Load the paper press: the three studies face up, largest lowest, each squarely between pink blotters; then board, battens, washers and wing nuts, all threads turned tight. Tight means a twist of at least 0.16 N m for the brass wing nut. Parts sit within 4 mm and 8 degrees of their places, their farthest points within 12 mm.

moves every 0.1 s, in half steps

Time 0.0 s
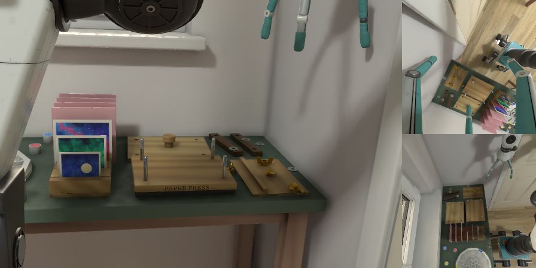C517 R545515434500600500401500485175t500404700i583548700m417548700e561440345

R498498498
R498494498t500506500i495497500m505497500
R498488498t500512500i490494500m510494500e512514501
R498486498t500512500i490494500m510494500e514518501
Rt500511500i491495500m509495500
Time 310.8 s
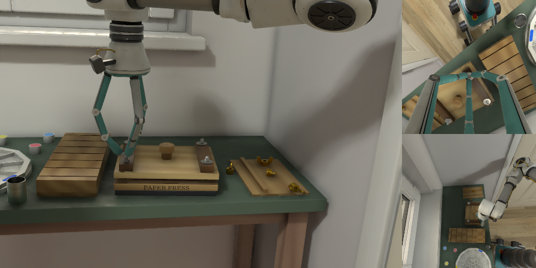C517 R469572451500600500445500584010t500490699i511506700m489506700e542494398

R498514498
R498510498
R498506498
hold
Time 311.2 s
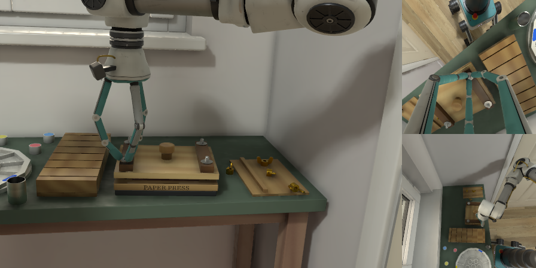C517 R469575451500600500445500584010t500490699i511506700m489506700e542494397

hold
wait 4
R498500498
hold
hold
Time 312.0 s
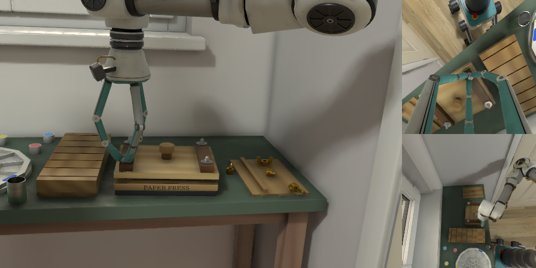C517 R469575451500600500445500584010t500490699i511506700m489506700e542495397

Rt500504498i494496497m506496497
Rt500499499i498499498m501499498
Rt500493500i504502499m496502499
Rt500491501i505503500m494503500
Ri506504501m494503501
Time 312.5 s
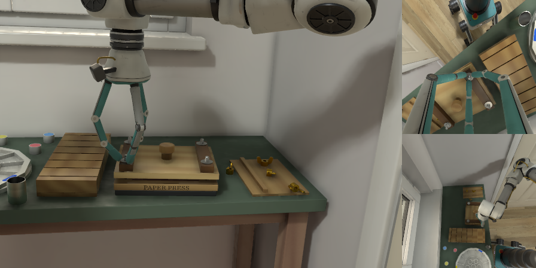C517 R469575451500600500445500584018t500484699i514508699m486508699e542495397

Ri503502501m497502501
hold
hold
R498494498
R498490498
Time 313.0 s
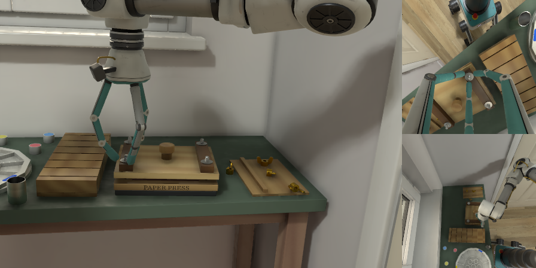C517 R469575451500600500445500584025t500481700i517510700m483510700e542495397

R506476498t500496500i503502500m497502500
R520456501
R552448504502504500500
R592452503500508500500
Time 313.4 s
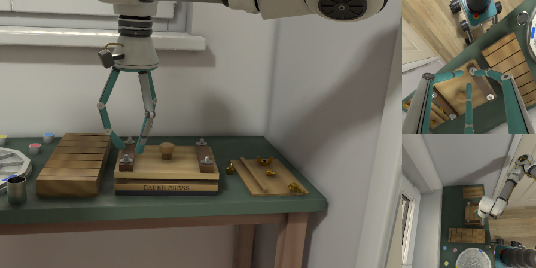C517 R475569452500600500446500584032t500477700i519511700m480511700e545490396

R624466503500510500500
R642480506500512498500
R648490507500514498500
R648494509500514500500
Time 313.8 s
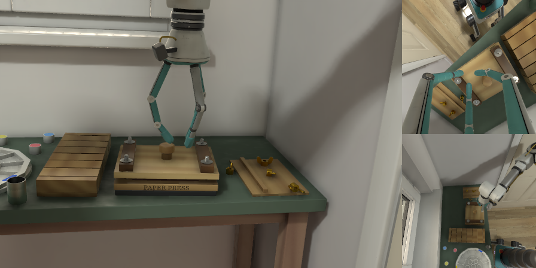C517 R499566453500600500453500588033t500477700i520511700m480512700e553473385

R648496507500514500500
R648496509502514500500
R648498507502514498500
R648500509502514498500
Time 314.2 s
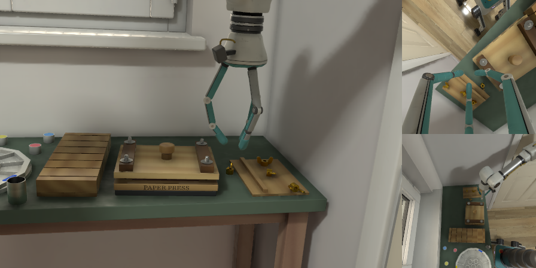C517 R525566455500600500460500592033t500477700i520511700m480512700e556460376

R636516508500512498500
R620540507500510498500
R596564503500508498500
R578576502
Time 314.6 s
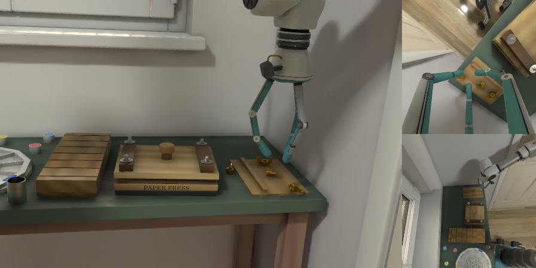C517 R545573456500600500466500594033t500477700i520511700m480512700e557458375

R558572502500504498500
R542556501
R524534500
R510514499
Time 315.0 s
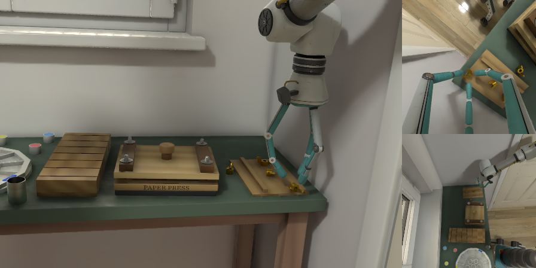C517 R553583457500600500467500594033t500477700i520511700m480512700e556463377

hold
R498498498502500500500
hold
hold
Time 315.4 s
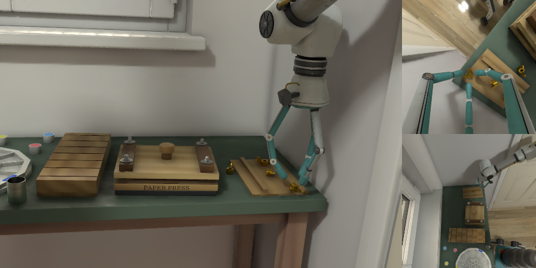C517 R553583457500600500467500594033t500477700i520511700m480512700e556463377

hold
R496502500
R498508500
R498516500500498500500
R498522500
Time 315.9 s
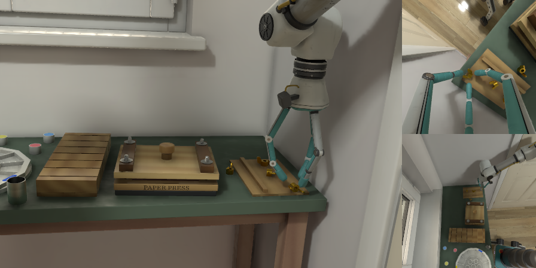C517 R553585457500600500467500594033t500477700i520511700m480512700e556464377

R498524498
R498522498
R498516498
Rt500503500i497498500m503498500
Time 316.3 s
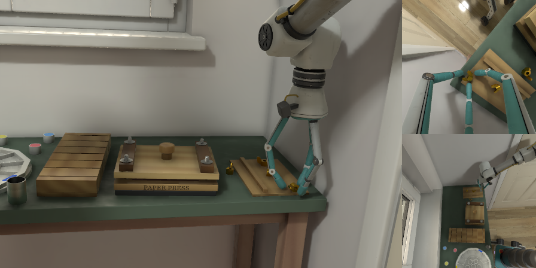C517 R553589457500600500466500594033t500477700i520511700m480512700e555467378

R498502498t500505500i495497500m505497500
Rt500505500
Rt500505500i495497500m505497500
Rt500505500i495497500m505497500
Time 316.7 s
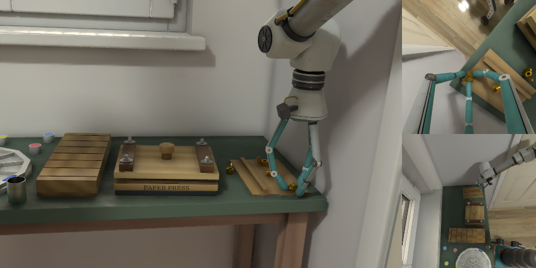C517 R553590457500600500466500594021t500483700i515509700m485509700e555467378

Rt500505500i495497500m505497500
Rt500505500i499499500m501499500
R498500498t500505500
Rt500505500
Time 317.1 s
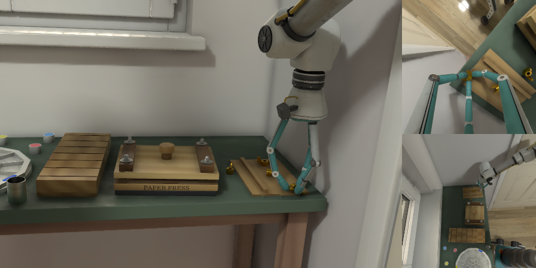C517 R553589457500600501466500594014t500490700i513507700m487507700e555467378

Rt500505500
Rt500502499i497498499m504498499
Rt500505498i491495497m509495497
Rt500509496i486492494m514492494
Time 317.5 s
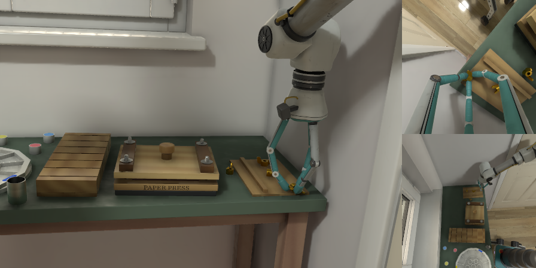C517 R553590457500600500466500594012t500492699i513507700m487507700e555467378

hold
hold
Ri487494495m513493495
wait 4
R498492500
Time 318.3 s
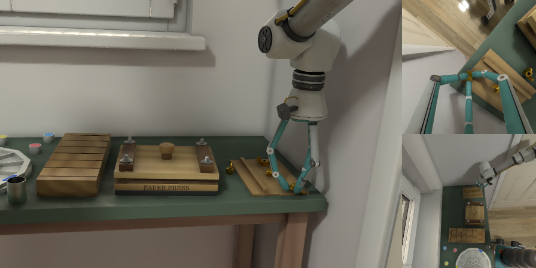C517 R553590457500600500466500594010t500493699i512506699m488507699e555468378

R496486500
R494472504500496500500
R485462513500488500500
R457464541500466500500
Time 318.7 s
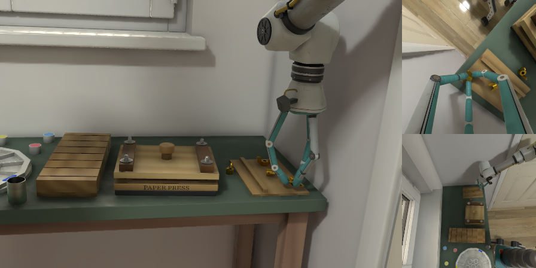C517 R552585458500600500462500593010t500493699i512506699m488506699e555466378

R429474571500440500500e487544547
R407488595500416500500i486495495m514494495e477564570
R400494605500404498500e468574584
R400498605500398498500
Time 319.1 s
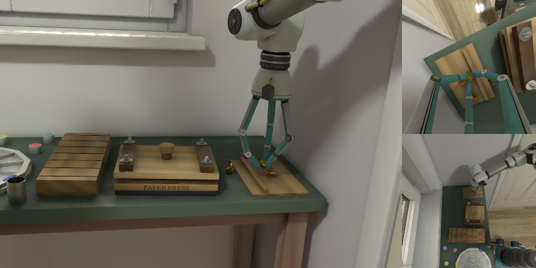C517 R537584474500600500423500564010t500493699i512507699m488507699e552475388

R398502603500396498500
R400504603500394498500
R398508603500394498500
R402510601502396498500
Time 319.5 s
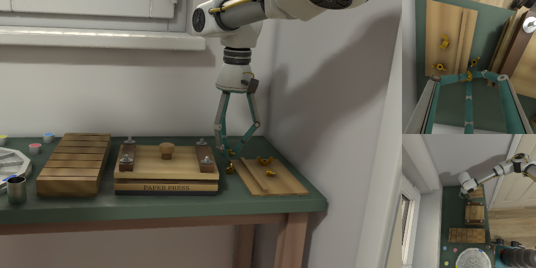C517 R522585490500600500401500515010t500493699i512507699m488507699e543487404

R405512597502402500500
R415514588502420500500
R424516575500440500500i485498495
R450518548500462498500
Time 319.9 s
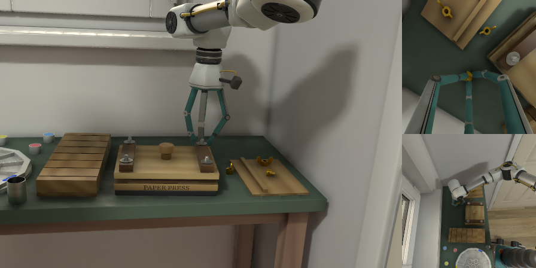C517 R506588507500600499408500462010t500493699i512507699m488507699e531493420

R472518524
R489514507
R498510500502498500500
hold
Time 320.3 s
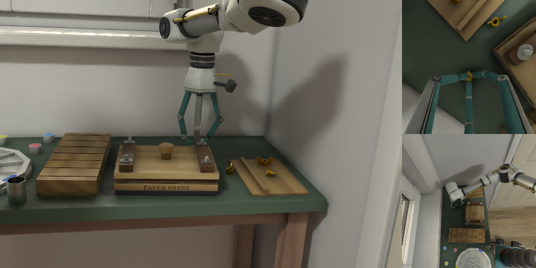C517 R504591510500600500410500457010t500494699i511507699m488507699e527495424

Rt500507498i487495496m515495495
R498498498
hold
hold
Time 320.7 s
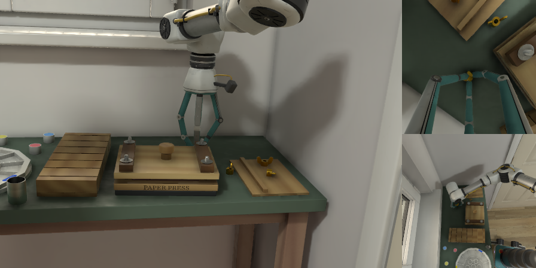C517 R504591510500600500410500457010t500494699i512507699m488507699e527495423

Rt500503499i493497498m507497498
Rt500499500i499500500m500499500
Ri501501500m499500500
Rt500499500i502501500m499501500
Rt500498500i502501500m498501500
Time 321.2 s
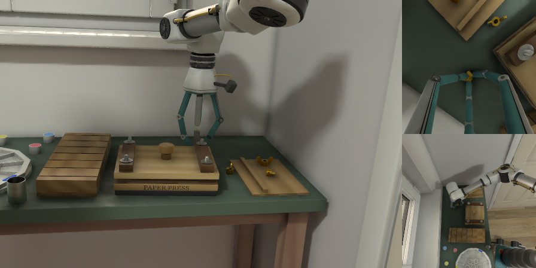C517 R504591510500600500410500457013t500492699i513508699m486508700e527495423

Rt500497500i503502500m498502500
Rt500487500i508505500m492505500
Rt500486500i512507500m489507500
Ri512506500m488507500
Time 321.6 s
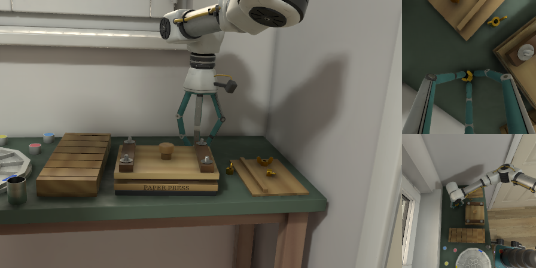C517 R504591509500600500410500457025t500484699i517511699m483510699e527495423

Ri509504500
Rm495502500
Ri502501500m498501500
Ri500500501m499500500
Ri499500501m501499501
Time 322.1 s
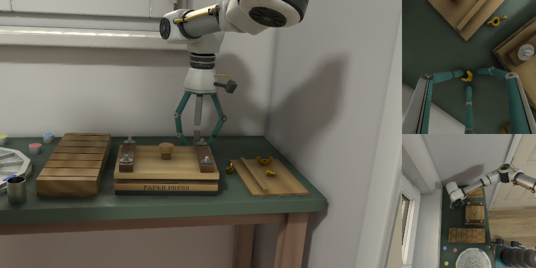C517 R504591509500600500410500457045t500477699i527515699m473516699e527495423

R502496500495500510500i498499501m502498501
R510492503486500529500i497499500m505497500
R516486507479500547500i497499500m506497500
R517484509474500554500t500500501i496498500
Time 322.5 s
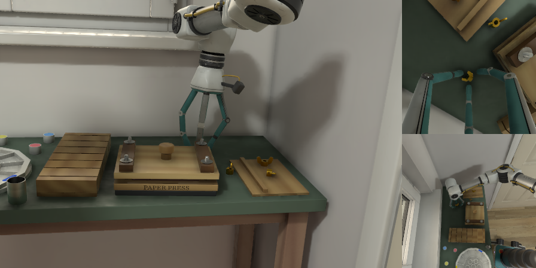C517 R504591510491599495410490457040t500477699i525514700m476514700e526494426

R512484507478500549500t500499501i496498500m503499500
R504488502486500533500i496498500
hold
hold
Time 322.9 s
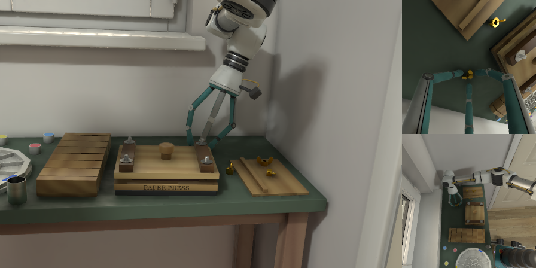C517 R505588510465592483417461460035t500476700i520512700m479512700e518493434

hold
hold
R498498496
R498500494500498498500t500503500i497498500m503498500
R498502494t500506500i496497500m505497500
